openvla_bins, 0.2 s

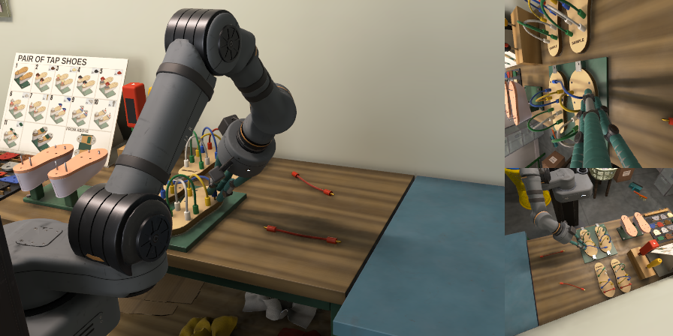R -73 48 1301, -37 52 77, 93 14 35, 14. Base. Camera 598, -6 -92 -39

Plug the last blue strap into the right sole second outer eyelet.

128 133 131 128 128 128 0 128 128 128
